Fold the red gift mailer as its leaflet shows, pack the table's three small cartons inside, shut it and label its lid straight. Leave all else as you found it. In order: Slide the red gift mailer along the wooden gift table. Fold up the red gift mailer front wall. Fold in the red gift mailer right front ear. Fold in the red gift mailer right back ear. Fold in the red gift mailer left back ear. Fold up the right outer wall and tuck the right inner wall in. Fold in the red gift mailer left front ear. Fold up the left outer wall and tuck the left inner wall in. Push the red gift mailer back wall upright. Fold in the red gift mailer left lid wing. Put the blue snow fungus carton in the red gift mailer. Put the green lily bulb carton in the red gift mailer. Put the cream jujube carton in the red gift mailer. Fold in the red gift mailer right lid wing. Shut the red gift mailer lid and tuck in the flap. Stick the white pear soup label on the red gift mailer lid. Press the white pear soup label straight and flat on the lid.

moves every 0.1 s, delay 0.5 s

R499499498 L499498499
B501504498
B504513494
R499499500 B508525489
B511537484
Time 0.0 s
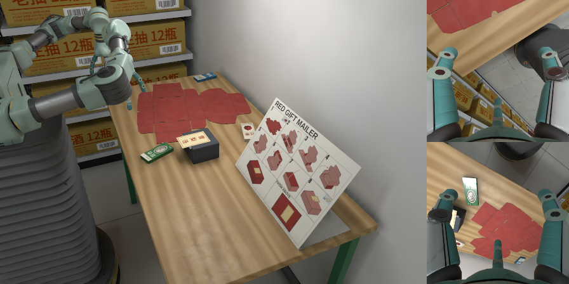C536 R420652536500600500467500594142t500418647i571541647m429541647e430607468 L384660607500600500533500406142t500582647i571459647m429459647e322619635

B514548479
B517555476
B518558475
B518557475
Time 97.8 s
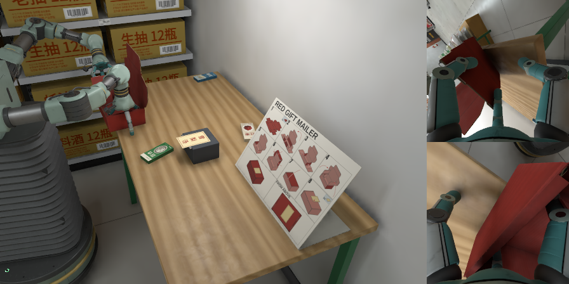C536 R405706572501600502456499590142t500423647i571542645m432536646e384645504 L364693652535565432471576558081t500548646i542476647m458476647e277633681

Ri489491504 L519490460486500493500
Rt500503501i488491505m506501502 L520493460488500494500
Ri487490505m507501502 L519495461
Ri485489505 L516497468501500501500
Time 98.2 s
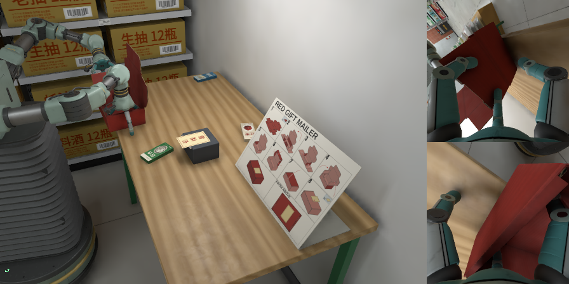C536 R405706572501600502456499590142t500423647i571542644m432537647e384645504 L368686642538554425476584548081t500548646i542476647m458476647e279633681

Ri484489505m507502501 L511499476510500505500i501499500e520478492
Ri483488505m508502501 L508501483517500509500m500499500
Ri482488506 L506502486521500510500i500499500
Rt500504500i481487506m509502502 L505504488523500511500
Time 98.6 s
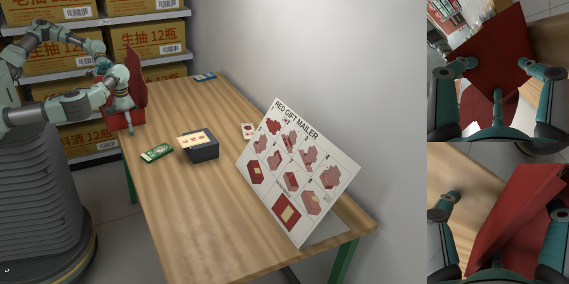C536 R405706572501600502456499590142t500423647i571541644m432537647e384645504 L375681629542538418483592534081t500548646i542476647m458476647e284635681

Ri480487506 L505505489523500512500t500499500i499501500m502500500
Ri479486506m510503502 L505506490523500512500t500495500i494504500m507503500
Rt500504501i478486506m510503503 L505508491523500512500t500494500i492505499m508505499
Ri477485506m511503503 L504509492523500512500
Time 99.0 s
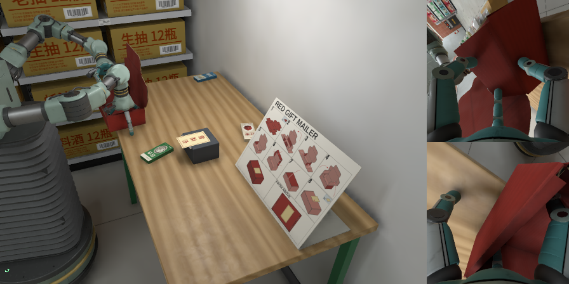C536 R405706572501600502457499590142t500423647i571541644m432537646e384645504 L379682622540548422478588542081t500548646i542476647m458477646e290629679

Ri476485506 L504510492523500511500e534458456
Ri476485506m512502502 L503512493523500511500e534466456
Ri477485506m511500503 L502514494523500511500e533474459
Ri477486506m511499503 L501516496523500512500e531486468
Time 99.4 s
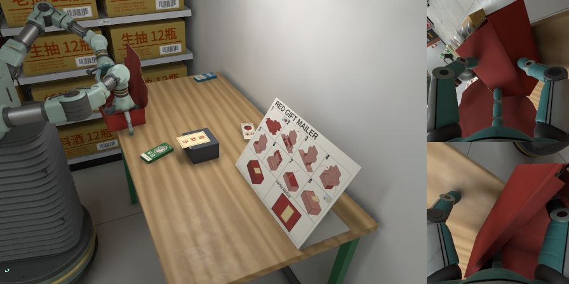C536 R405706572500600502457499590141t500424646i571541645m432537646e384645504 L380684619532570436468572562078t500547646i540477647m460477646e299613670

Rm510497503 L501518498522500512500e528500480
Rm511497503 L500518501521499511500t500494500i496503500m506503500e525510491
Ri477487505m511496503 L499518504519499509500i496503500e522515497
Rm511495503 L499516506516499507500t500493499i494504499m507504499e518515500
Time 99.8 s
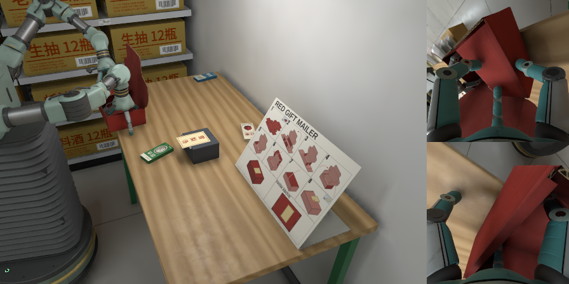C536 R405706572499600502457498590138t500424646i567538646m434541646e384645504 L381687617523587456461550578066t500543646i534479645m466480645e309598657

Rt500504502 L498514507513499506500t500493499i493505499m508505499e515513500
Rm511494503 L499509507t500493499i492506498m508506498e510510500
L499504505505500502500t500493499i491506498m508506498e505505500
Rt500504501m511493503 Lt500493499i491506498m509506498e503503500
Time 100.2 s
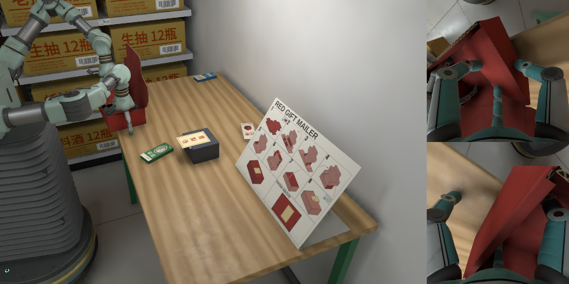C536 R405706572499600502457498590138t500424646i567538647m434541646e384645504 L381692617511597477457525586062t500540646i533480645m467481646e318595649

Lt500492499i490507498m509507498
Ri477488505m512493504 Lt500492498i491507497m509507497
Rm512493504 Lt500491498i491507497m509507497
Ri477489504m512493504 Lt500489497i491507496m509507496
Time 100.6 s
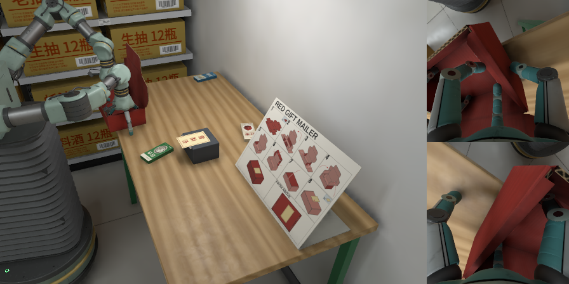C536 R404706572499600502456498590137t500424647i566537647m433541646e384645504 L380696619505599490455511589046t500531645i527484645m474484645e323599648

R500500499500500500500m512492504 Lt500489497i491507497m509506497
Rm513492504 Lt500488496i491506496m509506496
Ri478490504 Lt500487495i492506496m509506496
Ri485494502 L500499498t500485495i491507495m509508495
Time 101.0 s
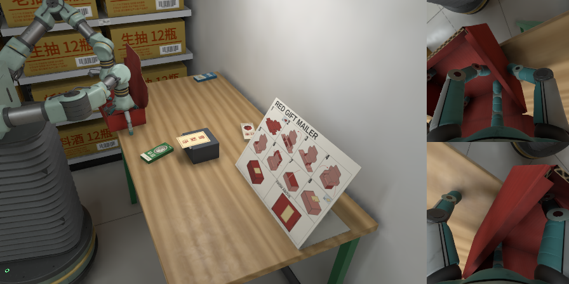C536 R404706572498600502456498590137t500424647i566537647m433540646e384645504 L380696619505599491455510589031t500526645i519488643m482488643e323600649

R499502498t500498499i490497501m508497501 Lt500485494i491508495m509508495
R499503498t500496499i494499501m506498501 Lt500484494i491508495m509509495
R500510497498500497500i498501500m503499500 L501497496498500499500t500488495i497505498m503506497
R500519496496501496500i501503500m500501500 L503495495495500497500t500495499i506500503m495500502e496510512
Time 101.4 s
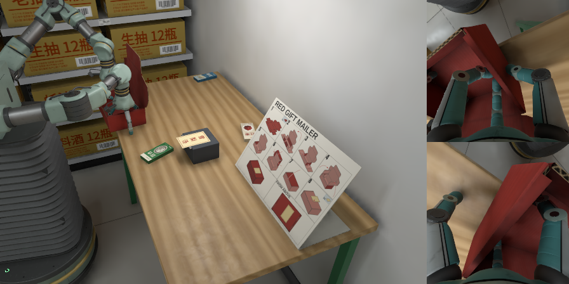C536 R404705573497600503456496590125t500427647i557532649m437536648e384645504 L380697620504599491455510589019t500523645i511491641m489491642e323600649

R500522496i504504500m498501500 L503497496497500498500t500502501i514496505m486496505e499511511
R500522496496501496500i506504500m496501499 L502501498501500500500t500502501i516495506m484494506e504509504
Ri508505500m495501499 L501504500504500502500i515495505m484495505e508505498
Ri511506499m493500499 Lt500499499i512497503m488497502e507503497
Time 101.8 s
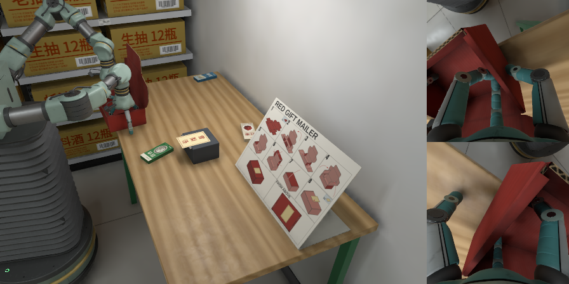C536 R404705573497600502456497590119t500425647i552531650m442534649e384644504 L380696620505599491455510589015t500523645i507491641m493491641e323599649

Ri513506499m492500499 Lm492498501
Ri514505499m492499499 Lt500498499
Ri516506498m493499499 Lt500499500i502501500m498500500
Ri517506497m494499499 Lt500496499i493505498m507504498
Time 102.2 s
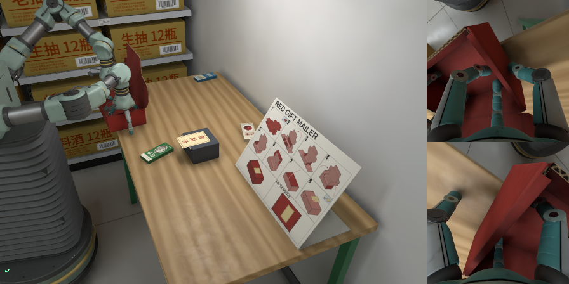C536 R405705572498600502457498590122t500424647i553533648m442537648e384644504 L380696619506599489455512589033t500528647i519487646m481487646e322601651

Ri519506496 Lt500491497i486509494m514508494
Ri520507495 L499502500501500501500i486509494m514508495
L497508501505500503500t500496498i494504497m506503497e509504495
Ri506501498 L495514500508499504500t500502501i505498502m496498502e514508494
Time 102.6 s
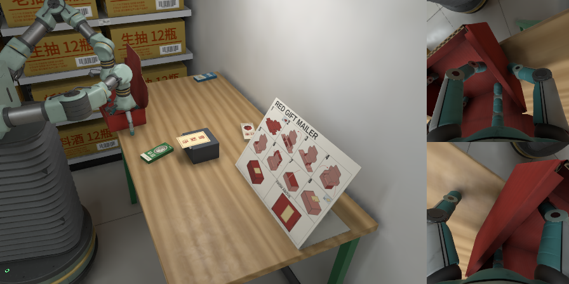C536 R406705572497600502457497590128t500424647i556535648m436538647e384644504 L381696619505600491455510589045t500527646i527484648m472485647e323602651

R497517498i503500499m500499500 L493518498508499504500t500505501i509495503m491495503e514514499
Rt500502500i502499500 L492519498t500501501i504500502m497499502e510517504
Ri500498501m501498501 L493514500503500502500t500494498i494506498m506506498e505516508
Ri499497501 L494508502t500487495i485512493m516512493e502513508
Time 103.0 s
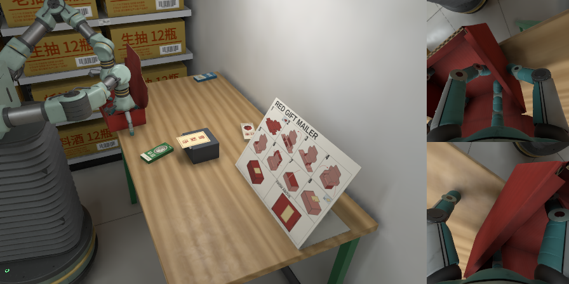C536 R405706572500600502457499590142t500423646i572542645m432538646e384645504 L380697620504600492455509589027t500525646i517490644m483490644e323602651

Rt500502501i497496502 Lt500479491i475518485m526518485e500511508
Ri496495502m502497502 L496503504t500474487i470522478m531522478
Ri495494502 Lt500476487i474521480m526521480
Rt500503501i494493503m503497502 L497500502t500476488i482517485m519517485
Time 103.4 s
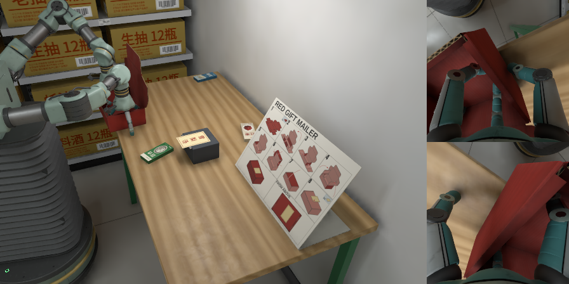C536 R406706572501600501457499590142t500423646i573542644m432539645e384645504 L379701619501600499454501589038t500527646i521485646m478484646e327604650

Ri492493503 Li483511488
Rt500504502i491493504m504498502 L499497499
Rt500505502i489493504 Lt500479489i482512487m519512486
Ri488492505 Li481512485m520512484
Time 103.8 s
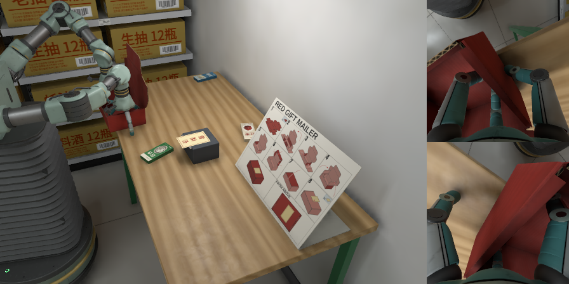C536 R405706572501600502457499590142t500423646i573542644m432539646e384645504 L378703620500600500455500589009t500519643i505493639m494493640e327608652

Ri487492505m505498502 Lt500478488i481513485
Rt500506501i485491505 Li480513484m521513483
Ri484490506m506498503 L500500499t500478487
Ri483490506m507498503 L500501499
Ri482489506 L500504499
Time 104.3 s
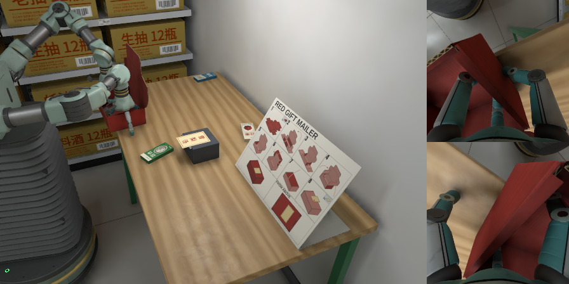C536 R405706572501600502457499590142t500422646i573541644m432538646e384645504 L377703620500600500455500589004t500516643i505496639m494496640e326608653

Rt500506502i481489506m508497503 L500508499
Ri480488506m509497503 L500512499
Ri479488506m510497503 L500515499
Ri478488506m511498503 L500515499
Rt500505501i478488506m512498503
Ri477487506m513498503
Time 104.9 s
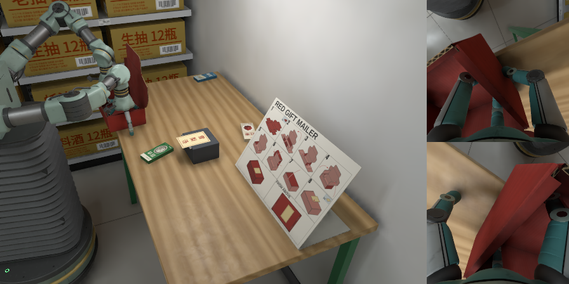C536 R405706572501600502457499590142t500424646i571541645m431538646e384645504 L377702620500600500455500589003t500515644i504496640m494496641e326608653

Rt500505501i477487506
Ri476487506m514498503
Ri475487506m515498504
R499515498t500506501m516498504 L500512499
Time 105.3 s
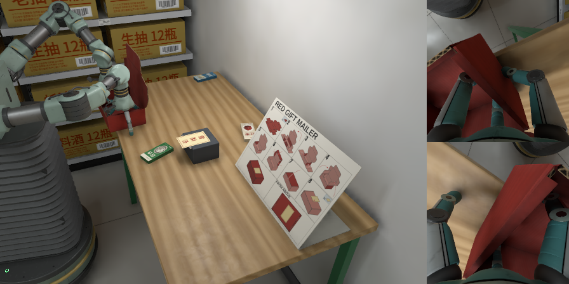C536 R405706572500600501457499590141t500424647i570540645m430538646e384645504 L377703620501600501454500589003t500515643i504496640m494496641e327608653

R500510498497498498500i474486506 L500509499
R501505498m516498504 L500505499
R501500497498497497500i474486505m517498504 L500501499
R502498497t500500501m516498503 L500498499
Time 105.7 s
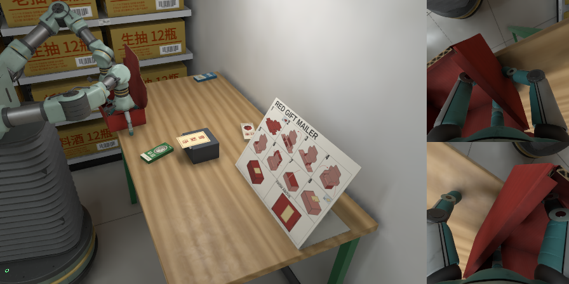C536 R405706572500600501457499590140t500424647i570539645m430538646e384645505 L377703620501600501454500589003t500515643i504496640m494496641e327608652

R503498497498498497500t500495499 L502497500
R505500499i484491502 L504497501
R509501501498500498500t500496499i489493501m502500500 L509497504500501500500i480514483
R513502504499501498500i494496501m498501500 L515498506
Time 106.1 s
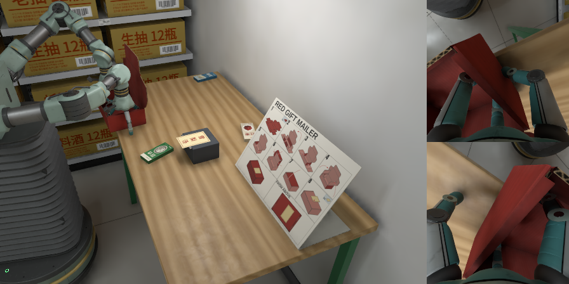C536 R405705572499600501457499590135t500428647i567538647m432538646e384645505 L377703620500600501454499589003t500515643i504496640m495496641e327608652

R519502506499502498500i498498501m495502499 L521498509500502500500
R522502507500503498500i501500501m493503499 L526498511500503500500e513512497
R525502508500503498500i503501500m491501498 L529498512500503499500
R525502509500504498500i504502499m491500498 L530498512500503500500
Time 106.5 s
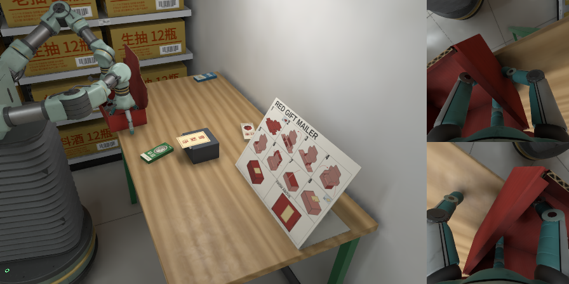C536 R406704572499600500455500589118t500426647i553532650m447537649e384643505 L378703620500600500455500589004t500515643i504495641m494495641e327608652

R525502509i504503499 L530498512500503499500
R523501509499503498500i505503499m494499499 L527498511500503500500e517518495
R520501507500503498500i506505498m493499498 L524499509e514520498
R515502506i507505498m492499498 L518499507500502500500e512519500
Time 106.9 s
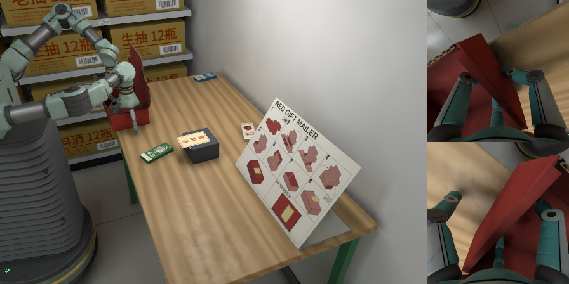C536 R411704574499600499456501590122t500424647i554531650m443538648e383643509 L384702623500600500456500590004t500514643i505495641m495495641e329609651

R510504503i507505498 L512499505e509514499
R506506501i506504498m494499499 L507498502e506509499
R502510499i505503498
R500514498i505502498m494499498
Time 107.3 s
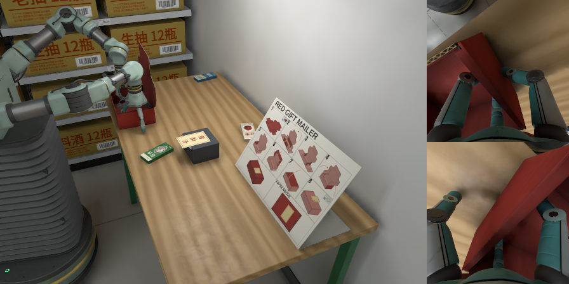C536 R419704577500600499459501591127t500424647i558533649m439539648e380644518 L394702627500600500460500591004t500515643i505495641m495495641e333613650

R500519498
R500521498m493499498 Lt500480488i481513484m520513483
R499521498i500500501 Lt500481489i482513485m519513484
Ri498499502 Lt500488494i489508492m512508492
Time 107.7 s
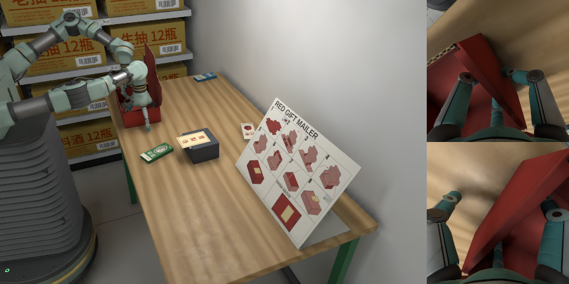C536 R423705579500600499460501592134t500424647i564537647m435538647e377645525 L399703630500600500461500592004t500515643i505495641m495495641e336617650

R499520498496501500500i495498503m492499499 Lt500498499i498502499m502502499
Ri494497503 L500497498t500501500i501499500m499499500
Ri492496503m491499498 L500497498t500502500i502499500m498499500
Ri491495503m491499498 L500494498t500499499i500500499m500500499
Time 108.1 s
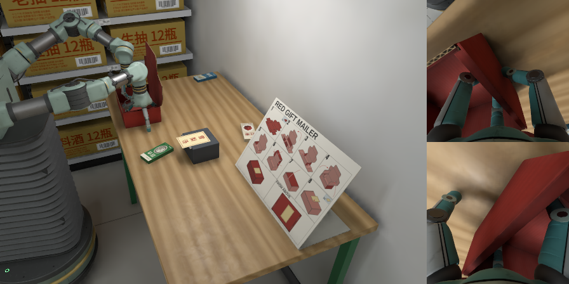C536 R423706579501600502460499592138t500424647i570540644m436538646e377646524 L399702630500600500461500592004t500515644i505495641m494495641e336618650

Ri490495504 L500487498t500499499i500500499m500500499
Ri489494505 L501477497t500505500i508496501m493496501e495491499
Ri488493505m491500498 L501466497t500518501i519490504m482490503e494487498
Ri487493505 L502457498t500512501i513494504m488494503e493486498
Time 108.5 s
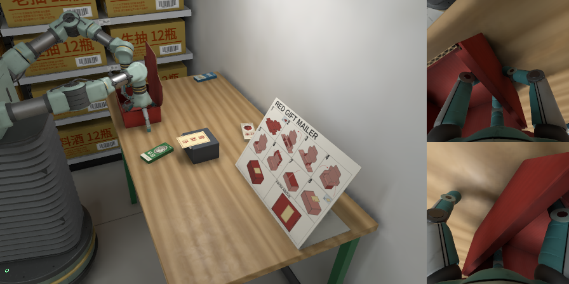C536 R423706579501600502460499592140t500424646i572541644m436538647e377646524 L399702629500600500461500592007t500517645i506495642m493494642e337618650

Ri486492505 L502453499t500515501i516492503m484492503e493485497
Rt500502501m491500499 L502457498t500512501i516492502m484492502e494487497
Ri485491506m491500499 L501471499t500509501e496492498
Ri484490506 L501485499
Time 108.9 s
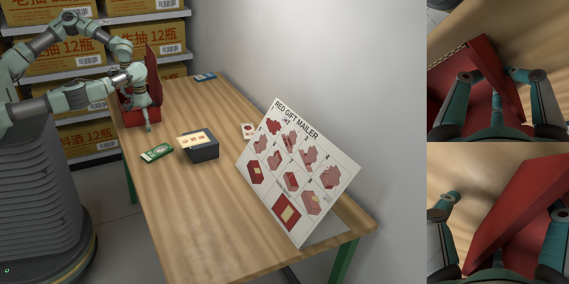C536 R423706579501600502460498592140t500423646i571541644m435538646e377646525 L398699629500600500461500592011t500520645i508494641m491493642e336616649

Ri483490506 L501495500i504498500m496498500
Rt500503501i483489506 Li502499500
Ri482489505
Ri482488505
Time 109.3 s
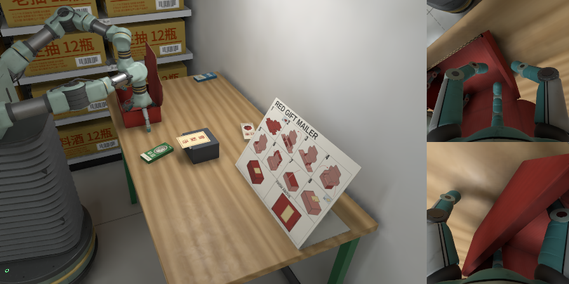C536 R423706579501600502460498592140t500423646i570541645m434538646e377646525 L399685628500600500461500592051t500538646i527484646m473484646e334612649

Ri481488505m492501497
Ri481487505 L502501500
Rt500504500i481487505 L503501500
Ri480487505m494501498
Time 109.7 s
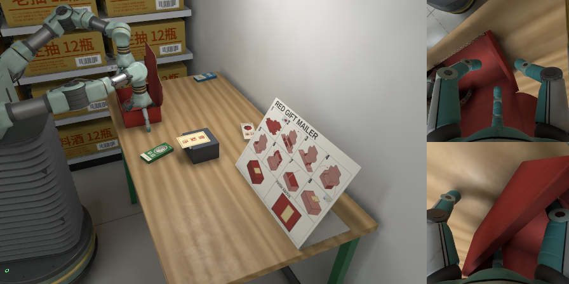C536 R423706579500600502460498592140t500423647i570541645m434538647e377646525 L399681628500600500461500592067t500542647i535480646m465479646e333611648

hold
R502520498t500504501i480486505m495500499
Ri479486505m496500499
Ri479485505
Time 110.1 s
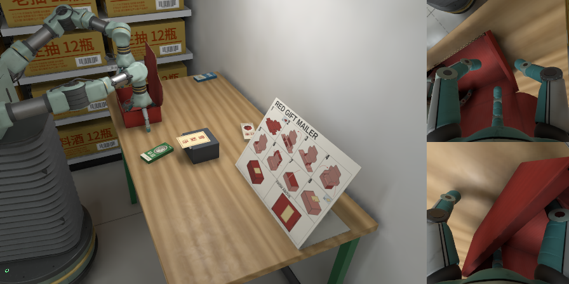C536 R423706579500600502460498592140t500423647i568540646m432538646e377646525 L399681628500600500461500592068t500542647i536479646m464479646e333611648

Rt500504502m497500499
R502518498i478485505
R502515498i478484505m498500500
Ri477484505
Rm499500500
Rt500504501i477484505
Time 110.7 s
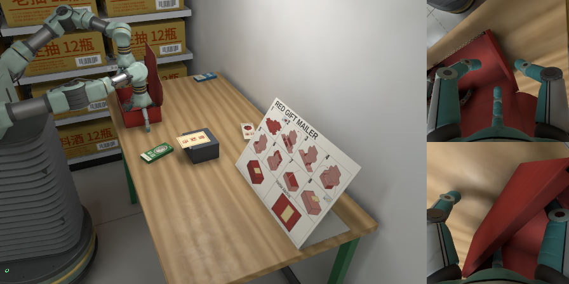C536 R422706579499600502461498592140t500423646i568540646m432538646e377646525 L399681628500600500461500592068t500542647i536479646m464479646e333611648

R502515498m501499500
Rm501499501
Rt500504501i476484505m502499501
Ri476484505 L501499501500501498500t500501500i502499500m498499500
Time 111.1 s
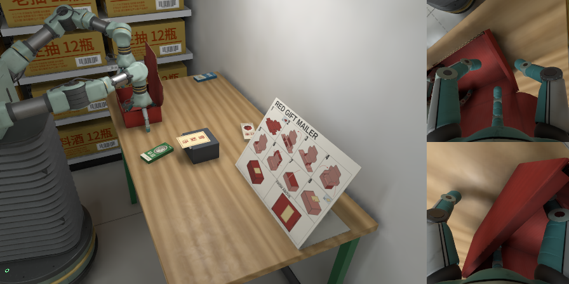C536 R423706579499600501461498592139t500424647i567539646m431539646e377646526 L399682628500600500461500592068t500542647i536479646m464479646e333611648

Rt500504501m503499502 L500497507498506494500
Rm504499502 L500493514497512489500t500502500i503499500m497499500
Ri475483505 L500490520496516485500t500502500i502499500
Rt500504501m505498502 L501488523495518483500t500503500i502499500m498499500
L502486524495518483500i502499500e468515533
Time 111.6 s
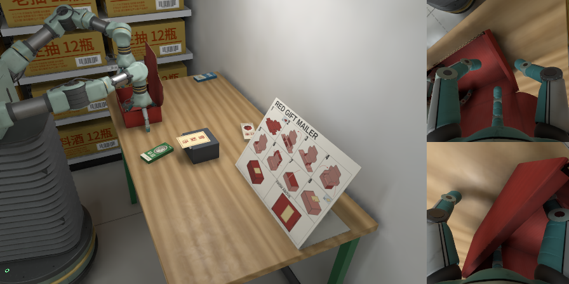C536 R423706579499600501461498592139t500424647i567539646m431539646e376646526 L399682628500600500461500592068t500542647i536479646m464479646e333611648

Rm505498502 L503485524495518483500t500503500i503498500m498498500e470518531
Rm506498501 L505485524495518483500e472518527
Rt500503500i477486504m507498502 L506485524495518483500t500503500i503498500m497498500
L507485523494518483500
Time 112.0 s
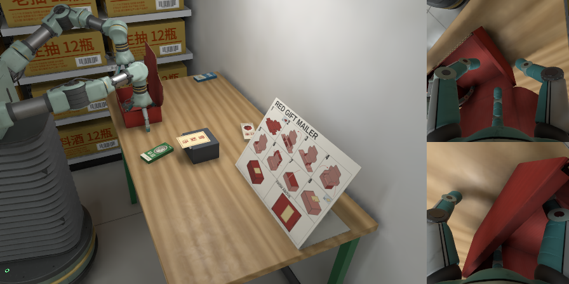C536 R423706579499600501461498592137t500425647i566538646m432539646e376646526 L400680633511599496473507596072t500544647i538478646m462478646e328611654

Rt500502500i478487504m508497502 L508485522494518483500t500503500i502499500m497499500e480511515
L509487521494518483500e484510512
Rt500500501i479487505m509497503 L510488520495518483500t500502500i502499500m497499500e487508509
Ri479488504 L510490517495518483500e491511508
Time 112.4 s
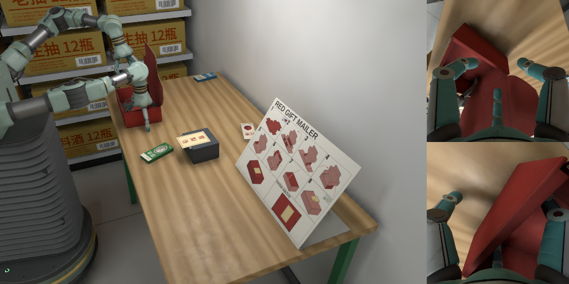C536 R423705579498600501461498592135t500426647i564536647m432539646e376646526 L401675640528595486495516599078t500547647i541477646m460477646e318616664

Rm510497503 L510492515495518483500t500503500i503498500m498498500e495513507
Rt500499500i480489504 L511495511495518483500t500502500e498514506
Rm511496503 L512498507495517484500t500502500m498499500e502514504
Rt500498499 L513502497496514486500e505510501
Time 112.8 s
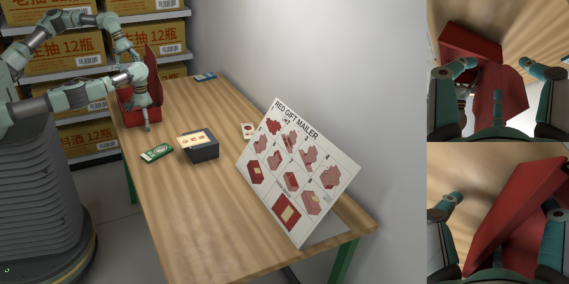C536 R423706579498600501461498592135t500426647i564536647m432539645e376646526 L404670647541587473518521596083t500550647i543476646m457476646e310620669

Ri481490504m512496503 L513505487497510490500e508505498
Rt500498499 L513508476498506494500e510497494
Rm513496504 L513507471498501498500e512488490
Rt500498500i481491504 L509503475495495503500e510483489
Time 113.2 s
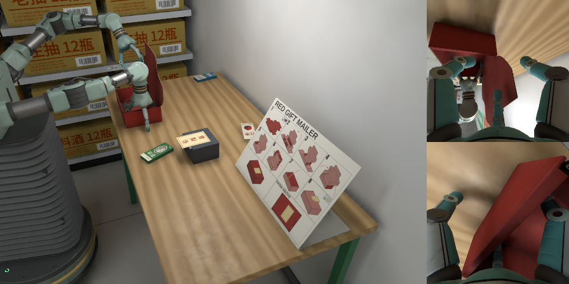C536 R423705579498600501461498592135t500426647i564536647m432539646e376646527 L407668651550577460540521589088t500552647i545474646m455474646e308623672

Rm513496504 L505498484492489507500m501500500e507485491
Ri481491504 L502494491489485510500e503488494
Ri481491504m514495504 L500493494488482512500t500501500m500499500e501491496
Ri482492504 L497493493488481511500e496488497
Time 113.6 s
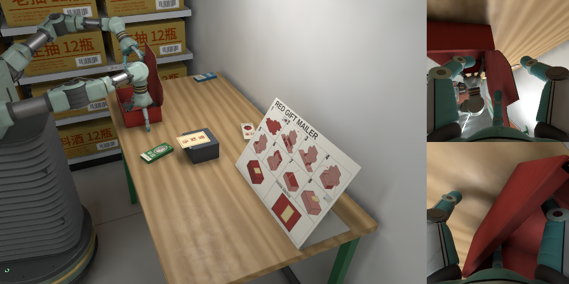C536 R423706579498600502461498592136t500425646i565536647m432539646e376646526 L411669647553570451552519583090t500553647i545474646m454474646e310625671

L495493491489479510500i501499500m499499500e491487498
Rm514495504 L493493490490479509500
Rt500501500m514494504 L493493489490478508500m498500500
Ri482493504m515494504 L494494489490478508500
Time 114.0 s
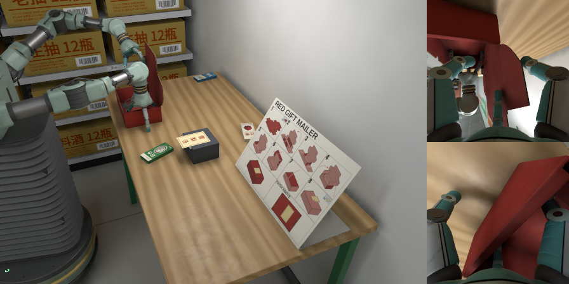C536 R423705579498600502461498592137t500423647i565537647m432539646e376646526 L413669642553569451541529586089t500553647i545474646m455474646e312620669

L495495489491481506500t500498500i498502500m501503500
L494497490497489501500t500493500i492505500m507506500
L492500492504499497500t500486499i483510498m515511498
Rm515493504 L491502493510508492500t500477497i474515495m525516495
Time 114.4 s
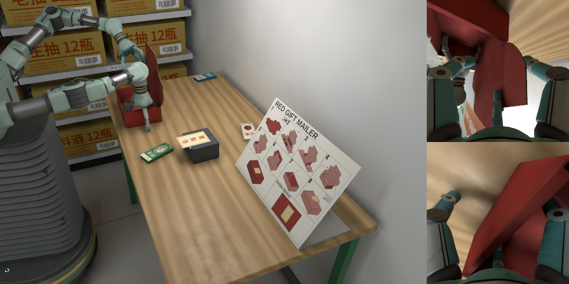C536 R423705579498600502461498592137t500423647i566537647m433539646e377646526 L412667640556569455518543588091t500554647i546473646m455472646e310616668

Ri481494504 L491503493514513490500t500476496i475514493m525515493
Rm515493504 L491502493516515488500t500501500i509494502m490494502
L492501494513513490500
Lt500511501i520489504
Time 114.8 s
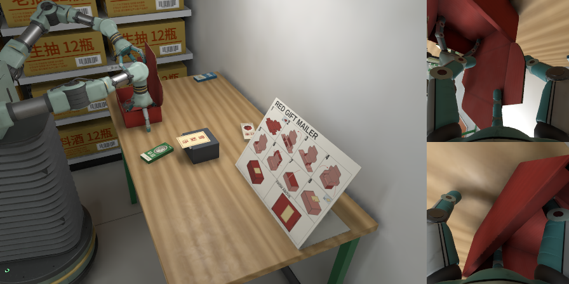C536 R423705579499600502461498592137t500424647i566537647m433539646e377646526 L410666637561569460499550586085t500554647i542476646m459475646e306611666

Rm516492504 Lt500505501
Lt500502500
hold
R500500499500500500500 Lt500499500
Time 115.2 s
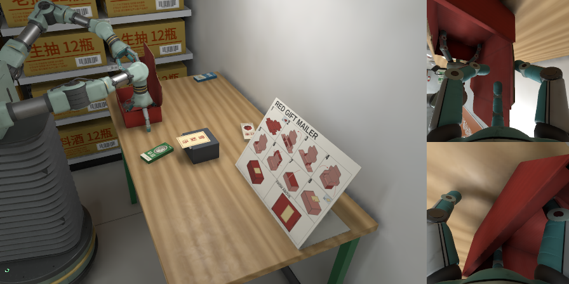C536 R423705579499600502461498592137t500424647i566537647m434539646e377646525 L407667635563568462515537592053t500542646i527484644m474485644e303610667

Ri481494505 Lt500498500
L500499499t500497500
Ri488496502 Lt500496500
Ri491497501m508495501
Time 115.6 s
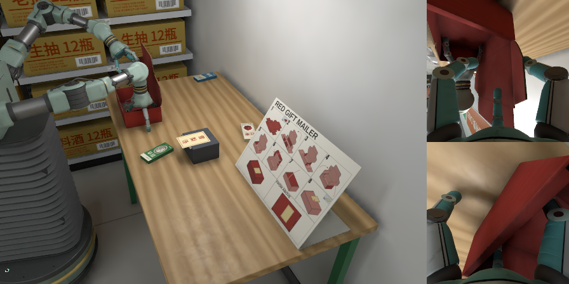C536 R423705579499600502461498592136t500424647i566538647m434539647e377646526 L406667635564567462521532592081t500551647i541477646m459476647e301611668

Ri494498501m505496501 L499498498t500498500i502499500m498499500
R497510497497501498500i497499500m503498500 L501497499497497502500
R496516496495501497500i501500500m499499500 L502496500494494504500i499500500m501501500
R496518496i502501500m497500500 L499497499498497502500t500495499i494504499m506504499
